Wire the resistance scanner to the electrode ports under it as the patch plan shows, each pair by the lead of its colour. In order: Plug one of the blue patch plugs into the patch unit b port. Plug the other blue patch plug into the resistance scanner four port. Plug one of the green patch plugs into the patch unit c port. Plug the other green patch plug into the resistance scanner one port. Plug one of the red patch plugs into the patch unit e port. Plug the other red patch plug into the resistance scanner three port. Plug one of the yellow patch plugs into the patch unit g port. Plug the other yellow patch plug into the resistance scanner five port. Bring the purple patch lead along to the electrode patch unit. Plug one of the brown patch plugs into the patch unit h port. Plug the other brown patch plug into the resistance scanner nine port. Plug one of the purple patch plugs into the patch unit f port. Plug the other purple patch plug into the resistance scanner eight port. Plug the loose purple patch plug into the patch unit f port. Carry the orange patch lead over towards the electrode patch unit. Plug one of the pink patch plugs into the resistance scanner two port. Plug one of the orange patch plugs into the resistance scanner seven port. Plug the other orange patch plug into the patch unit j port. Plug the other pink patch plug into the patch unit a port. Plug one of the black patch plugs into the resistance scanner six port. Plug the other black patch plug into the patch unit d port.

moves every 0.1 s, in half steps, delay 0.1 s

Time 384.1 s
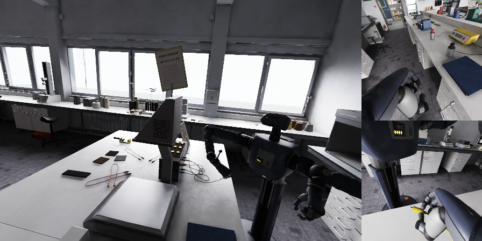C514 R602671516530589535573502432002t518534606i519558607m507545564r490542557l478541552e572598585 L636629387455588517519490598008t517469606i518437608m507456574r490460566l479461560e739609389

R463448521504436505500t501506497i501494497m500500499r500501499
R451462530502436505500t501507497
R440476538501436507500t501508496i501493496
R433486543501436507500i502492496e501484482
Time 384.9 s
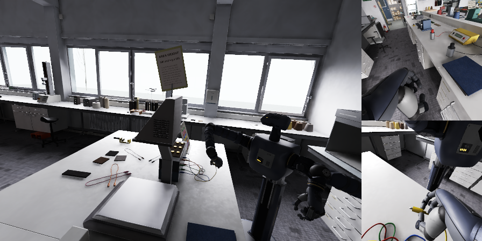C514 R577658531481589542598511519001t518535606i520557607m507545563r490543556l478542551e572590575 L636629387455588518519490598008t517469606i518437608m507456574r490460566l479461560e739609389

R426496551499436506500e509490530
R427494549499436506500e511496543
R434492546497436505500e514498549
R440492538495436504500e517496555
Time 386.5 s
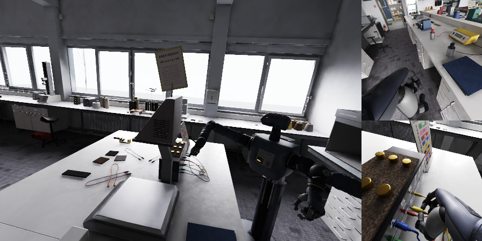C514 R527654552453588490522522595001t519535606i519557608m507545563r490543556l478542551e580591600 L636629387455588517519490598008t517469606i518437608m507456574r490460566l479461560e739608389

Rl501500501
Rm500500501
R500500500
hold
R499500497
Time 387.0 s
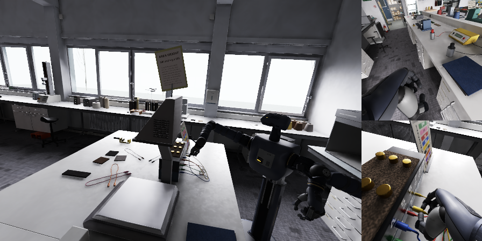C514 R527654553453588490522522595002t519535606i518558608m507545564r490543556l478542551e580591600 L636629387455588517519490598008t517469606i518437608m507456574r490460566l479461560e739608389

hold
hold
hold
R495500502500496500500
R489500503500492500500
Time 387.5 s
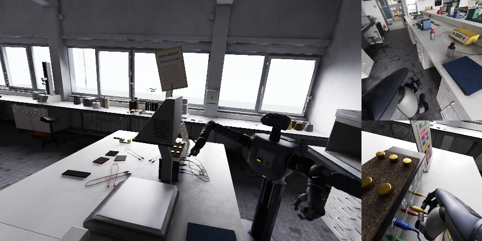C514 R527654552453588490522522595002t519535606i518558608m507545564r490543556l478542551e579591600 L636629387455588517519490598008t517469606i518437608m507456574r490460566l479461560e739608389

R486500504
R487500502499498502500
R490500501
R492500502
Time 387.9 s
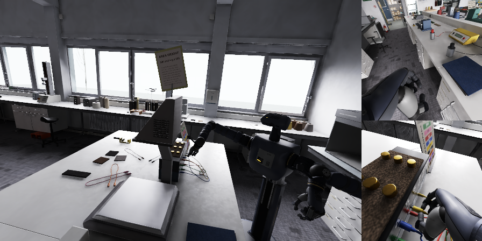C514 R524654553453588488518522596002t519535606i518558608m507545564r490543556l478542551e579592600 L636629387455588517519490598008t517469606i518437608m507456574r490460566l479461560e739608389

hold
R498500499
hold
hold
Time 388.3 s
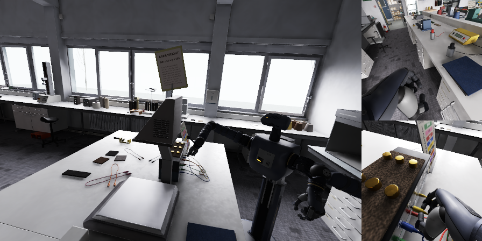C514 R523654553453587488518523596002t519535606i518558608m507545564r490543556l478542551e579592600 L636629387455588517519490598008t517469606i518437608m507456574r490460566l479461560e739608389

R497500501i501494498r500500501
R495500502t500508497i501492496
R494498503t501510495i502489494
R491498504t501513494i502488493r500500499
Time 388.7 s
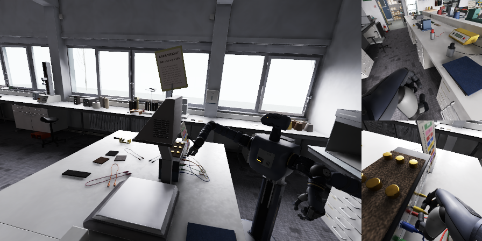C514 R523654553453587488518523596001t518535606i518557608m507545564r490543557l478542551e579592600 L637629387455588517519490598008t517469606i518437608m507456574r490460566l479461560e739608389

R489498503t502514493i503486492m500500499
R490500501t502516491i502484489
R490500497t503518490i499481485
Rt505519489i503480485l500500499
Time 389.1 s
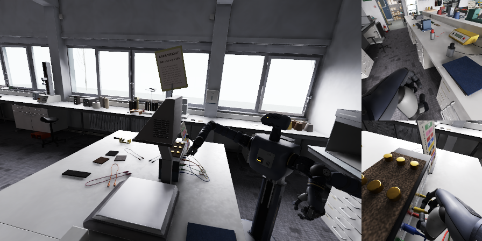C514 R522654554453587488518523596000t516536605i519557608m507545563r490543556l478542551e579592600 L637629388455588517519490598008t517469606i518437608m507456574r490460566l479461560e739608389

hold
R496500500 L500500500
L497500501
R493500501
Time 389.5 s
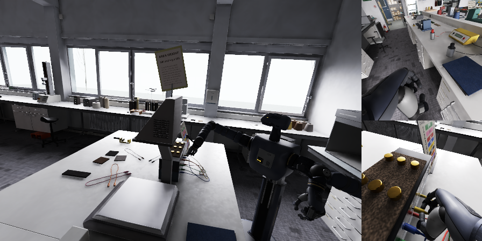C514 R522654553453587488518523596000t516536605i519557608m507545563r490543556l478542551e579592600 L637629387455588517519490598008t517469606i518437608m507456574r490460566l479461560e739609389

R487500502
R483502502
R480502503
R478502502e500492496
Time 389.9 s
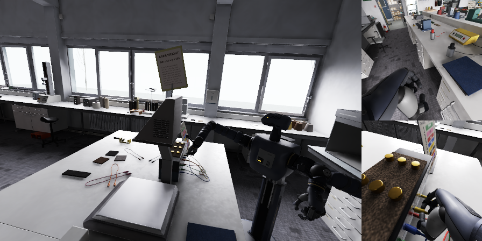C514 R521654554453588489518522596000t515536605i519557608m507545563r490543556l478542551e579592600 L637629387455588517519490598008t517469606i518437608m507456574r490460566l479461560e739608389

R478502502
R480502503t507519489
hold
R488502500t505519488i504480486
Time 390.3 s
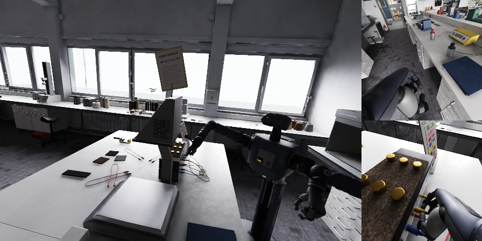C514 R520654554453588488518522596000t515536605i518557608m507545563r490543556l478542551e579591599 L637629387455588518519490598008t517469606i518437608m507456574r490460566l479461560e739608389

R493502501
R496502500
hold
hold
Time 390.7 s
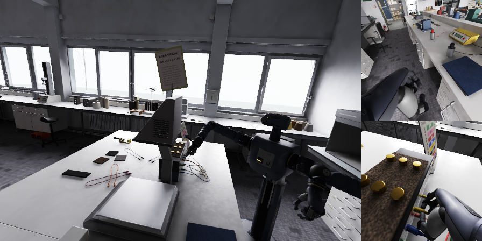C514 R520654554453587489518523596000t515536605i519557608m507545563r490543556l478542551e579591599 L636629387455588517519490598008t517469606i518437608m507456574r490460566l479461560e739608389

R497500501t504515492i503484490
R498500499t501505497i501494497
Rt500499500i500501500
R500500500t500498500i500502500 L500500500
R508498498t500497501i500503500
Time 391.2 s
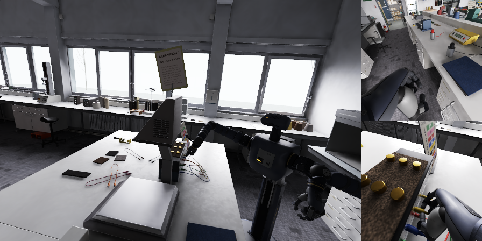C514 R520654554453587488518523596001t515535605i519558608m507545563r490543556l478542551e579591599 L636629387455588517519490598008t517469606i518437608m507456574r490460566l479461560e739608389

R523492495t500496501i500503499
R554482489t500498500i500502500
R582476484t501500499i500502500m500500502r500499501l500499501
R600472480t501500500i499501500m500499506r500497503
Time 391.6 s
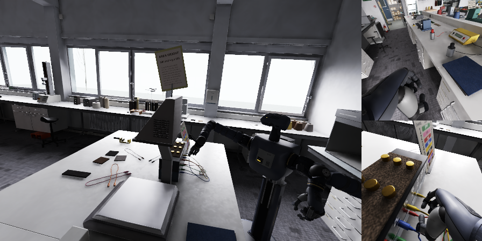C514 R528651552453587488518523596007t515532606i519562608m507545563r490543556l478542551e580590601 L636629387456588517519490598008t517469606i518437608m507456574r490460566l479461560e739608389

R600472480503498499500t502500501r500498506l500499504
R567476487513480501500m499500506r500499504
R529484493524460502500m499500506r500500503l501499506e504484497
R509486496526450503500r500500502l501500503e507484504
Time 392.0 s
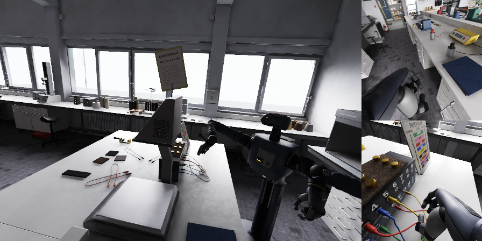C514 R545646548453587489507517598007t517532607i518563608m506544570r490540561l478540555e582588603 L637629387455588518519490598008t517469606i518437608m507456574r490460566l479461560e739608389

R504482497521446503500r500500502l500500503e515490515
R505476498512444502500r500500502l500500502
R508466498503444499500m500500501r500500502
R506462497497442498500r500500502
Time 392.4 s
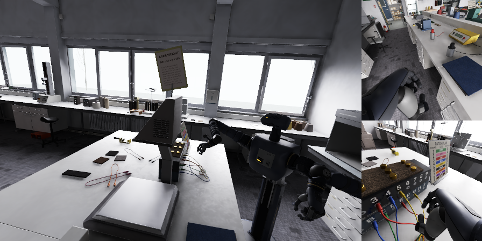C514 R547641547457588482467504594007t517532607i518563608m506543573r490540564l478540559e586586608 L636629387455588518519490598008t517469606i518437608m507456574r490460566l479461560e739608389

R505462498495442497500r500500502
R504464497497442498500l501499501
R502466497497440498500
R502474497497440498500
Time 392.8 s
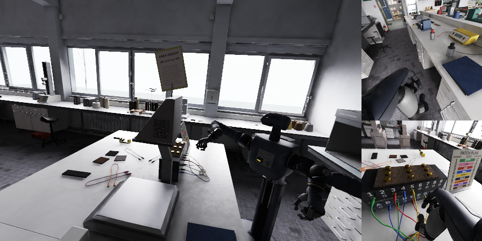C514 R548633546471588463430507571007t517532607i518563608m506543574r490540566l479539560e596595622 L636629387455588518519490598008t517469606i518437608m507456574r490460566l479461560e739608389

R500482500497444498500
R498488499498454499500
R498494499498466499500
R500498500498482499500
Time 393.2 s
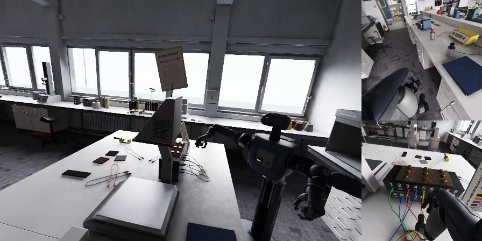C514 R549629545489588454409509540007t517532607i518563608m506543574r490540566l479539560e604606631 L636629388455588517519490598008t517469606i518437608m507456574r490460566l479461560e739608389

hold
R500498500500500500500
hold
R500500500
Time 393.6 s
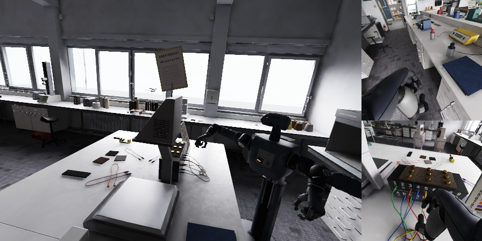C514 R549629545491588453407510535007t517532607i518563608m506543574r490540566l479539560e605608632 L636629387455588517519490598008t517469606i518437608m507456574r490460566l479461560e739608389

B500500498
B499500494
B498500488
B497500482
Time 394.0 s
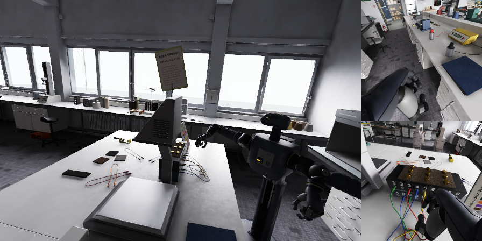C514 R549629547491588453407510536007t517532607i518563608m506543574r490540566l479539560e606608632 L635629388456588518520490597008t517469606i518437608m507456574r490460566l479461560e739608389

B496500477
R501500503 L499500502 B495500472
B494500468
L499500502 B493500464
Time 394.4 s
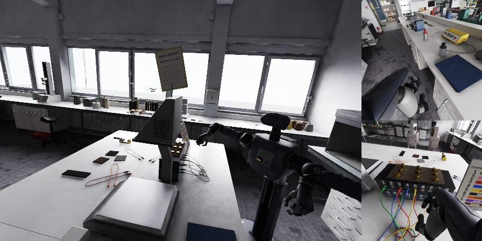C514 R553629559487588454410510543007t517532607i518563608m506543574r490540566l479539560e615608639 L627629394457588521527490596008t517469606i518437608m507456574r490460566l479461560e731608387

B493500459
B492500454
B491500450
B490500446
